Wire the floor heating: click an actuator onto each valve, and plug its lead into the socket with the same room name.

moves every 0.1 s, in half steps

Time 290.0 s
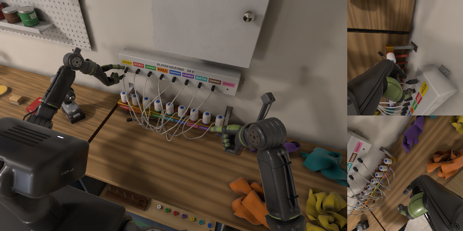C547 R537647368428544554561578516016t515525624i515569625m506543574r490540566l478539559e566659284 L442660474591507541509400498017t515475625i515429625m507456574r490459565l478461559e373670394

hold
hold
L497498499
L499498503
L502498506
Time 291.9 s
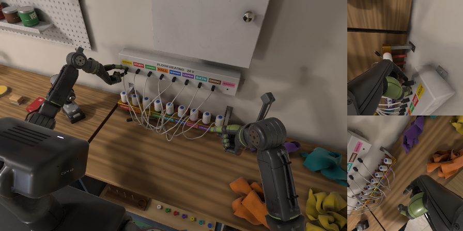C547 R537647368428544554561578516016t515525624i515569625m506543574r490540566l478539559e566659285 L444661477591507541509400498004t515467625i516439626m507456574r490460566l479461559e376668395

Lt500495500i500503500
Lt501494498i501506498
Lt502484494i503516494m500500497r500500498l500500498
Lt503475488i505526488r500500497
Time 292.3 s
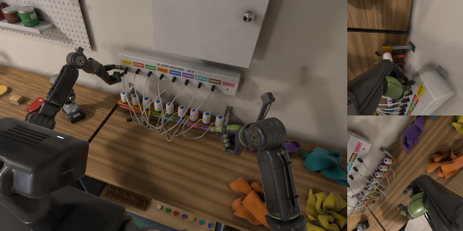C547 R537647368428545554561578516016t515525624i515569625m506543574r490540566l478539559e566659285 L444661477591507541509400498001t515464624i517441625m507456572r490460564l479461558e376668395

Lt503473488i504526487m500500497l501500497
Li505527487m500500497r500500497
Lm500500497r500500497l501499498
Lm500500497l500500498
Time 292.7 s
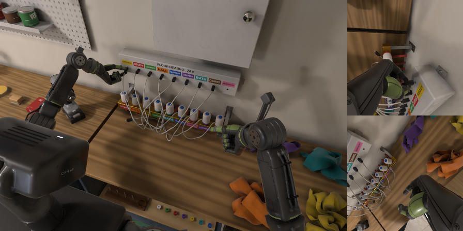C547 R537647368428544554561578516016t515525624i515569625m506543574r490540566l478539559e566659285 L444661477591507541509400498000t516463624i516441625m507456568r490460561l479460555e376668395

Lm500500497r500500497l500500498
hold
L496496501494506502500m500500497r500499497l500499498
L495494504489510504500
L495492504487512505500m500500497l500499498
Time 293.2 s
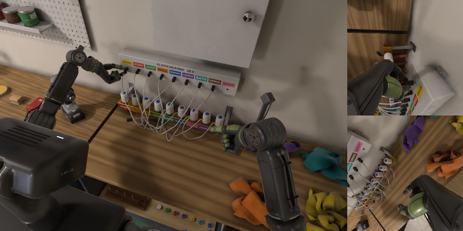C547 R537647368428544554561578516016t515525624i515569625m506543574r490540566l478539559e566659285 L444661477592510537510401501000t515463624i516441625m507456565r490459558l479460553e378665396

L495492504487512505500
L497494503m500499498r500499499l500499499
L500496504
L500496504500500500500
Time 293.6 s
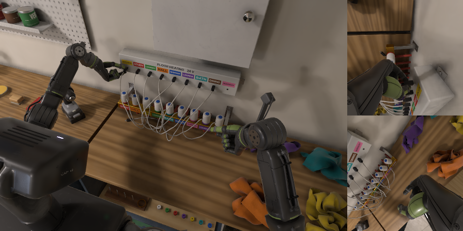C547 R537647368428544554561578516016t515525624i515569625m506543574r490540566l478539559e566659285 L444660478594514531512401507000t515463623i516441625m507455563r490458557l478459551e381659397

L500496506r499499499
L503496507
hold
hold
